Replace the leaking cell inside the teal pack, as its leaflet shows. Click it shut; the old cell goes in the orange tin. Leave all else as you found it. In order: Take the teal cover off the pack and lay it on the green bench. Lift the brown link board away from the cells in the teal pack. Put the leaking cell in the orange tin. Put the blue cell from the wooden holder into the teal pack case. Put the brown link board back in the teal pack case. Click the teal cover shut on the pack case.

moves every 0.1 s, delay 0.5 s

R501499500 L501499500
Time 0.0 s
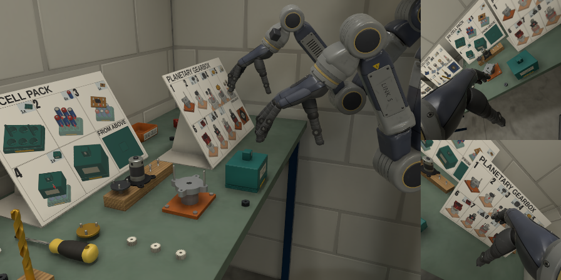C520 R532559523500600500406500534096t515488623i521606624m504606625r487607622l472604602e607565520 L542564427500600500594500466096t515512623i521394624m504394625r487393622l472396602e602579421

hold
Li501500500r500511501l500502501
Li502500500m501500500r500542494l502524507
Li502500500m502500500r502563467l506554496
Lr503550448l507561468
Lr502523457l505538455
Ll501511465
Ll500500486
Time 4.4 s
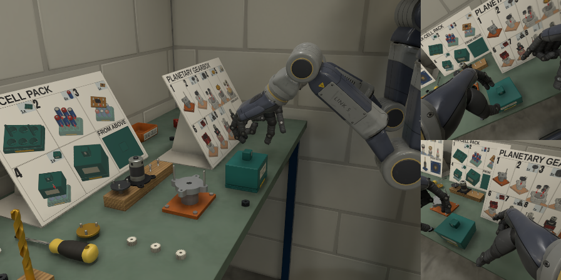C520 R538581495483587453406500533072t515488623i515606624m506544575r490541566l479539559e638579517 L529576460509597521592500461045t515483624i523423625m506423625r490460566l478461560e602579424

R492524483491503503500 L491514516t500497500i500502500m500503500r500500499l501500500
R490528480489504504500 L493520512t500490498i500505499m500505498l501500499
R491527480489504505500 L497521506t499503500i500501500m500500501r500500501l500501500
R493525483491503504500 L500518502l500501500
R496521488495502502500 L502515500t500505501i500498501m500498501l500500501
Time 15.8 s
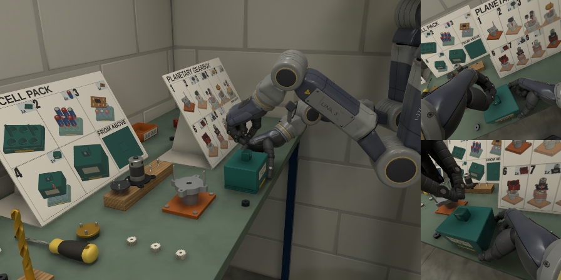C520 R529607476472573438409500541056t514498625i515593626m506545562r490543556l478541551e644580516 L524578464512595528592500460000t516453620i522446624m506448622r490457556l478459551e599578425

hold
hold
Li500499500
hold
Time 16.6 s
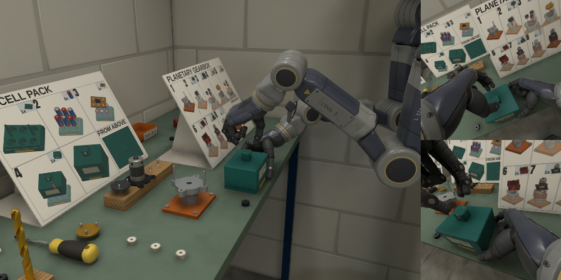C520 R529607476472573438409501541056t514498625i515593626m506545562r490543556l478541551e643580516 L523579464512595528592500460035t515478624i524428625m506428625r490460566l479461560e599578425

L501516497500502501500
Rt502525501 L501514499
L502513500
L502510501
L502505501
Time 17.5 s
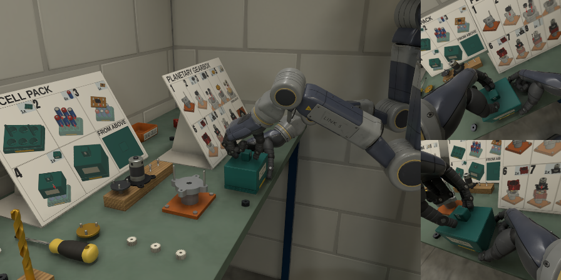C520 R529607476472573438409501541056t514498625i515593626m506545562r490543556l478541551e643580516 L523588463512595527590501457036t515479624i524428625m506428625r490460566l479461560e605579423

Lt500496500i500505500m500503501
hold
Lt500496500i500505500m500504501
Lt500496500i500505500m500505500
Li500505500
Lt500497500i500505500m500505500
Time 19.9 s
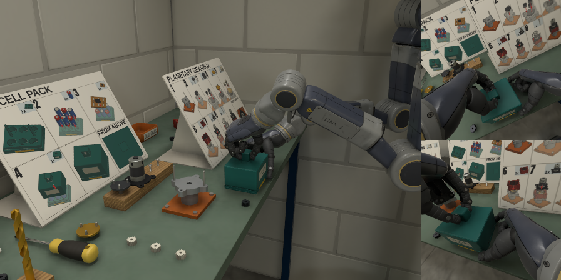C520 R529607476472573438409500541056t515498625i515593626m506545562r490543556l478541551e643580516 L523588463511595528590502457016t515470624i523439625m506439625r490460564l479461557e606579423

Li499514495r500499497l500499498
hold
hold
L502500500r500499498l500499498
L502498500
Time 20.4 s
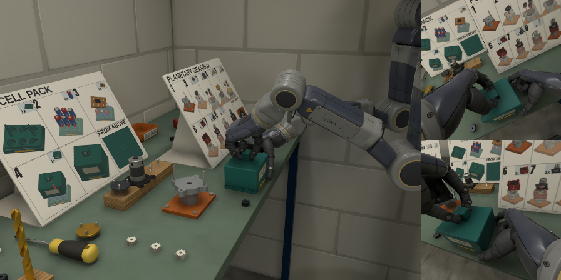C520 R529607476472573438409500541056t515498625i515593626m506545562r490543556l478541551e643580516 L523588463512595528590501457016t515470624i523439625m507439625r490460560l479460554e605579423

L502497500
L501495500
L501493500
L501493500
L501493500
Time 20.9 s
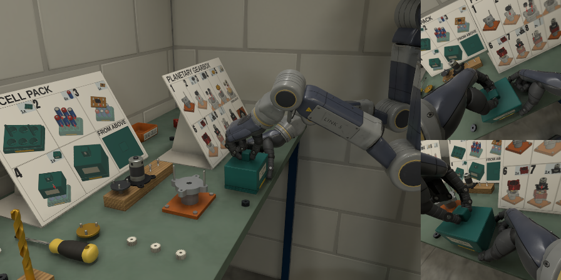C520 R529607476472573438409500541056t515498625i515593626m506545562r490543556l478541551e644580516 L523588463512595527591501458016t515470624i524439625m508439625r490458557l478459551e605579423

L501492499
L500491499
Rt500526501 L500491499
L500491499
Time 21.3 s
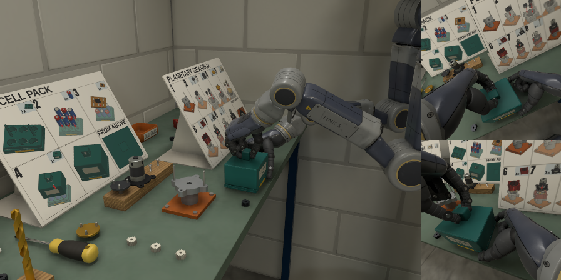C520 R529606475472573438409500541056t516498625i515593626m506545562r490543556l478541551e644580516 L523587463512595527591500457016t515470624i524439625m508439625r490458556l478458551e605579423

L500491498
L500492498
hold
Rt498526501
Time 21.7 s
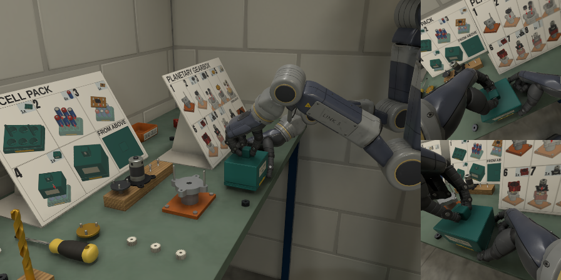C520 R529606475472573438409500541056t517497625i516593626m506545562r490543556l478541551e644580516 L523585463512595527590500457016t515470624i524439625m508439625r490458556l478458551e604579424

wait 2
L500492499
L499491498
L499490498
L499490498
Rt496526501 L500490498
L499490498
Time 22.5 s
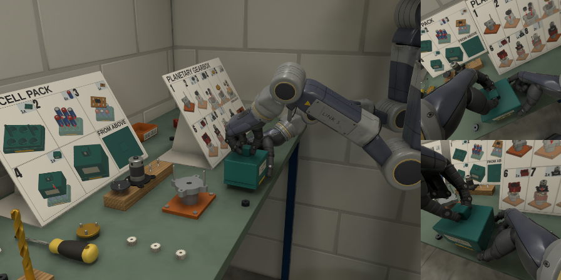C520 R529605475471573437409499541056t517497625i517593626m506545562r490543556l478541551e643580516 L523585463513595527590500457016t516470624i524439625m508439625r490458556l478458551e603579424

L499491498
hold
Lt501478492i498509496m498511495r499498500
Lt501480493i498509497
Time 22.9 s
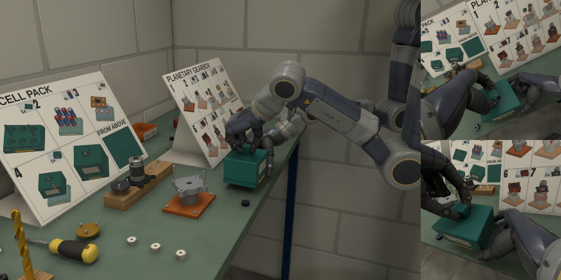C520 R529605475471572437409499541056t519498625i517593626m506545562r490543556l478541551e643580516 L523584463513595527590500457016t516470624i524439625m508439626r490458556l478458551e602579424

Lr500499500
hold
hold
Rt500513501i501487501 L502494502499500500500
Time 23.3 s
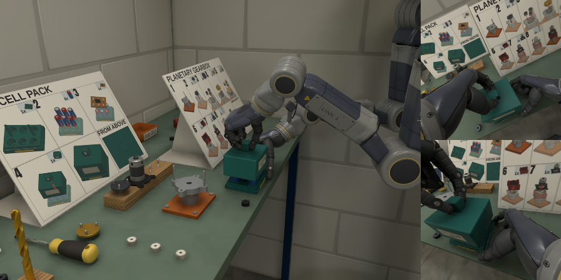C520 R529607476472573438409500541056t515498625i515593626m506545562r490543556l478541551e644580516 L523581462512595527590501457016t515471624i524439625m508439625r490458556l478458551e601578424

Rt501500500i500499500 L503490504497500501500
Rt500498500i500501500 L504489505497499501500
Rt500498500i500503500 L503487504497499501500t502478493
Rt500498500i500504500 L502483503t502475491i498512496m499513495
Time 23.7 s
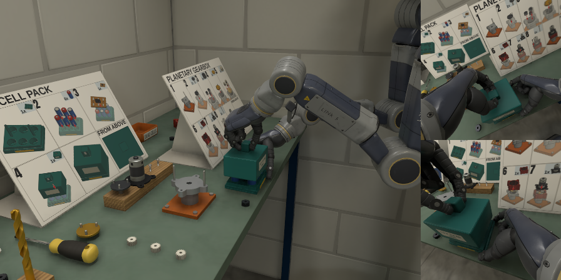C520 R529607476472573438409501541056t514498625i515593626m506545562r490543556l478541551e644580516 L523581462512595527590501457017t515471624i523439625m507439625r490457556l478458551e601578424

R502498501t500494499i500508499m500499503r500499502l500499502 L499481502t502473489i498513495m499514494
R503494505i500508499m500499507r500497503l500499504 L487485502t503471489i498514495
R505489509t501496499m500498507r500498506l500499503 L474491503m498515493
R506484512t501498499i501502499m500500506r500499504l501499505 L464496505500499500500
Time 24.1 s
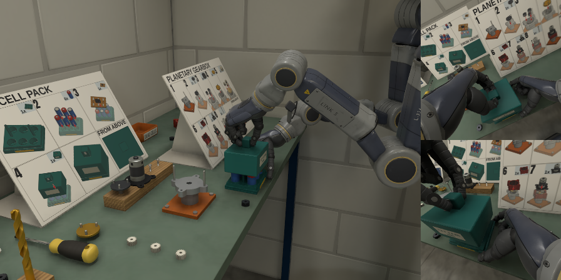C520 R529607476472573438409500541059t514495624i515594626m506545562r490543556l478541551e644580516 L523578464511596525591500458017t515471624i523439625m507439625r490457556l478458551e599578425

R507479514m500500505 L459498506
R510471518r500500502l501499504 L458499506500499500500
R512466522501499500500t500499500i500504499r500500502l500500502 L458500505
R514470520506497498500m500500501r500500502 L463505505500498501500
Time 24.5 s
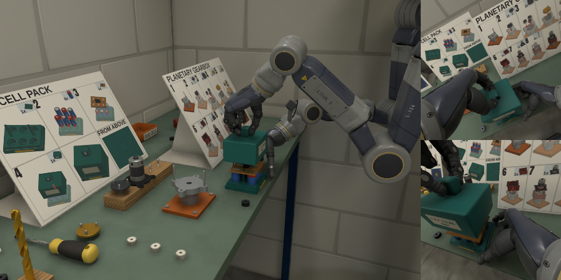C520 R530605476472573438409500541068t514490624i515603624m506544566r490541558l478540553e644580517 L521571465510597523591500458016t515470624i523439625m507439626r490457556l478458551e592576427

R516477518511496496500r500500502l500500501 L471512504
R517481516514495496500r500500502 L484522502
R517483515515494495500 L496529500
R517484515516493495500 L501530500
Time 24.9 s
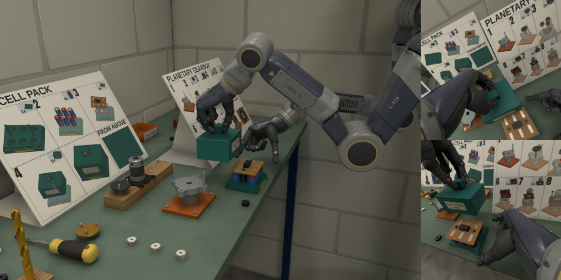C520 R533596483472573438409500541069t515488623i515601625m506543573r490540562l479539558e646580517 L503571467511597523591499459016t515471624i523439625m505440626r490457556l478458551e579570430

R517485515516493495500 L502527500
R516487514514494495500 L502519500
R514488513513495496500 L501512500t502471488m500514493
R511491510510496497500 L501508500
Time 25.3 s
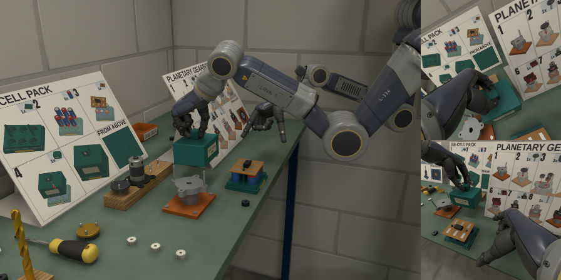C520 R539585492478582448407499536071t515488623i515604624m506543574r490540565l478539560e645580517 L490576469511597523592499460016t515471624i523439625m505440626r490457556l478458551e573566431

R508494506507497497500 L501506500
R505496503 L501503500
hold
hold
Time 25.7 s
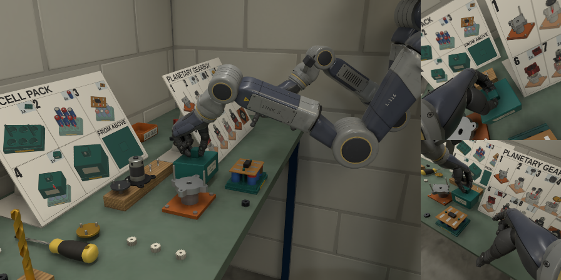C520 R547579499489593466404499527071t515488623i515605624m506543574r490540566l479539560e640579517 L490588469511597523592499461016t515471624i523439625m505440626r490457556l478458551e578569430

hold
hold
L501501500t501478492i499510496m500510495
Lt500492498i500504499m500504499
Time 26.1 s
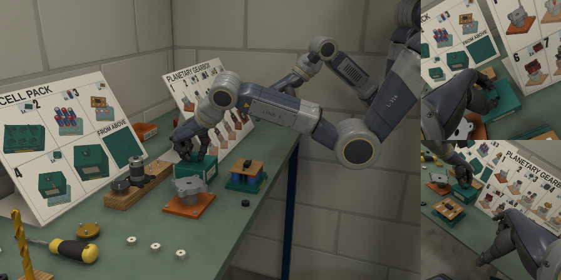C520 R551577502494597476403500523071t515488623i515605624m506543574r490540566l479539560e637579517 L490591469510597523592500461016t514471624i523440625m505440626r490457556l478458551e579569430

Lt500501500i500499500m500499500
Lt500502500i500497500m500497500
Lt500502500i500496500m500496500
Lt500503499i500496500m500495500
Lt501509500i500490501m500485501r500502503l500502504
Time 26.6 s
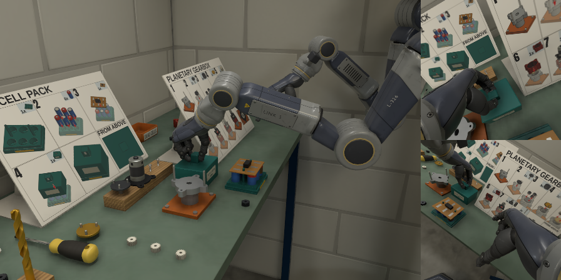C520 R551577502494597476403500523071t515488623i515605624m506543574r490540566l479539560e637579517 L490591469510597523592500461016t514471624i523440624m505440625r490457556l478458551e579569430

Lt501507500m501484500l500501503
Li500493500m501484500r500502507l501502505
Lt500500501i500497500m501490500r500500504
L501497500r500500503l500500502
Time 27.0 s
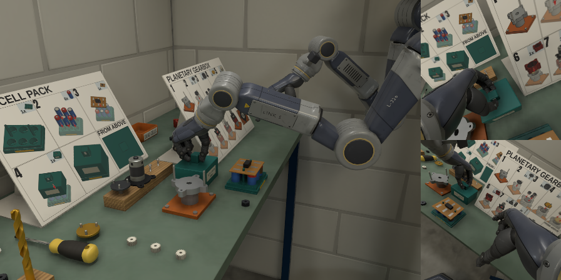C520 R551577502494597476403500523071t515488623i515605624m506543574r490540566l479539560e637579517 L490591469510597523592500461022t514474624i524436625m505438625r490457556l478458551e579569430

L501486500t500499500m501498501r500500502l500500502
L504475500m500503501
L518473498497501502500m500506501r500500502
L534478496493501503500m500506500r500500502l500500502
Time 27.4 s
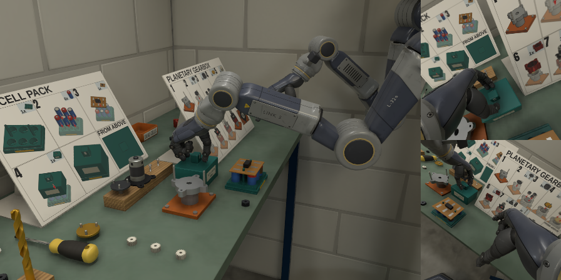C520 R551577502494597476403500523071t515488623i515605624m506543574r490540566l479539560e637579517 L490591469510597523592500461042t515481624i524427625m506422624r490459561l478460555e579569430

L546488494491501503500m500504500
L552496494490502504500r500501501l501500501
L553500493490502504500l501500501
L549502493490502503500
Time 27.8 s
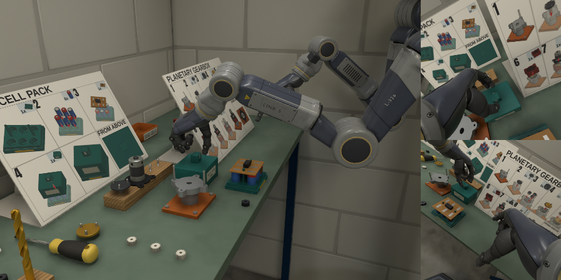C520 R550577502494597476403500523071t515488623i515605624m506543574r490540566l479539560e637579517 L493583468509597521592500460041t515480624i524426625m507422626r490459564l478461558e579569430

L534507496493502502500
L519512498496501501500
L509509500
L503503500
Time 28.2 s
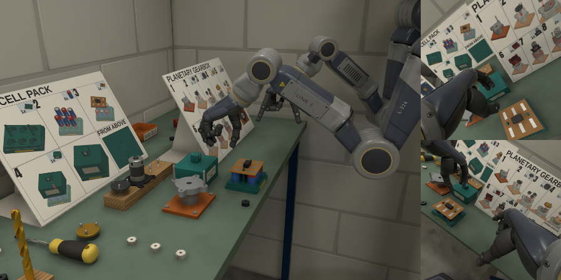C520 R551577502494597476403500523071t515488623i515605624m506543574r490540566l479539560e637579517 L511580465503600509591501459040t515480624i524426625m507426626r490460566l479461559e589574428

hold
hold
hold
hold
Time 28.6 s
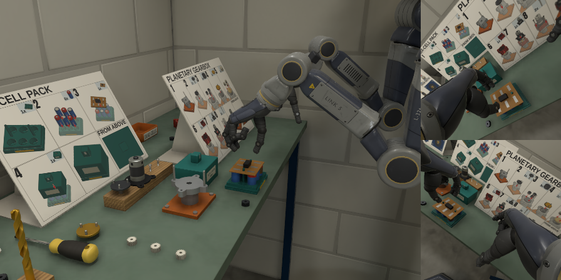C520 R551577502494597476403500523071t515488623i515605624m506543574r490540566l479539560e637579517 L524584463500600500591500458040t515480624i524426625m507426626r490460566l479461560e602578424

hold
L503507502499499500500t500496500i500505500m500506500
L504514504499498501500
L504516503t500496500i500505500m500506500
L503514501t500496500i500503500
L501511501m500502499l500500499
L501508501t501487497i499507498m499507497r500499498l500500498
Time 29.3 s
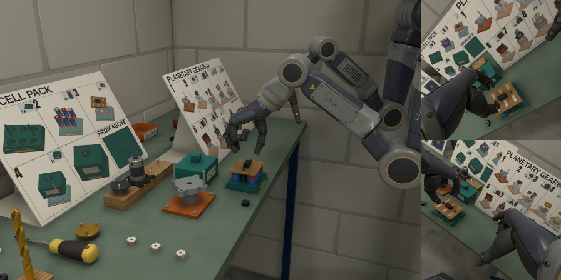C520 R551577502494597476403500523071t515488623i515605624m506543574r490540566l479539560e637579517 L524584463500600500590500457040t515480624i524426625m507426626r490460566l479461560e602579424

L501506500t500498500i500502500m500501500r500499500l500501500
L501505500t500502501i500499501m500498501r500500501l500500501
Li501496501
hold
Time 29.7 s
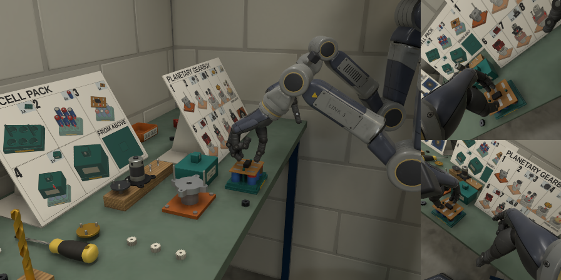C520 R551577502494597476403500523071t515488623i515605624m506543574r490540566l479539560e637579517 L525591464500600499591500459028t515475624i524432625m507433626r490460566l479461560e608579422

hold
Lt500496500i500504500m500504500
Lt500495500i500505500m500505500
Lt500494500i500505500m500505500
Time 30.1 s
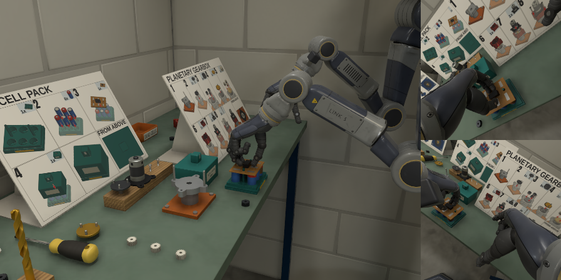C520 R551577502494597476403500523071t515488623i515605624m506543574r490540566l479539560e637579517 L525594464500600499591500459021t515471624i523435625m506435625r490459566l479461559e609580422

Lt500494500i500505500m500505500
Lt500495500i500505500m500505500
Lt500495500i500501500m500500499
Lt500494499m500499499
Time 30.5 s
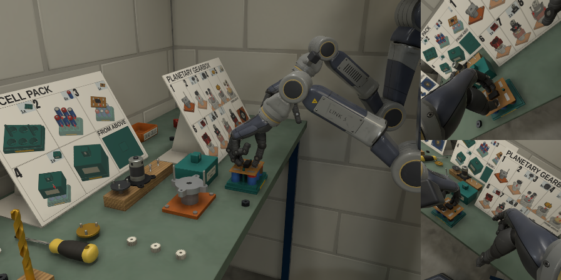C520 R551577502494597476403500523071t515488623i515605624m506543574r490540566l479539560e637579517 L525594464500600499591500459024t515472624i524433625m506434625r490460566l479461560e609580422

Li499504499m500504499l500500499
Lt501490497i499508498m500508498r500500497l500500498
Lt502485494i498511496m499510496l501500497
Lt502484494i498510497m499509496r500500497
